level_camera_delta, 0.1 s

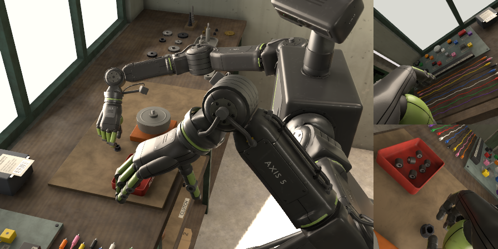R -231 933 1159, 1 100 1, -14 1 -99, 16, tips 17 25 107, 17 68 108, 7 44 74, -10 40 66, -22 39 59. L -38 519 519, 0 100 0, 99 0 -12, 96, tips 15 12 123, 21 -106 124, 4 -106 125, -13 -107 122, -28 -104 102. Base. Camera 976, 1 59 81, 100 -1 0

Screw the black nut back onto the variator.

R500516499500499500501t501500500i500500500m500500500r500500500l500500499 L500500500 B500500500
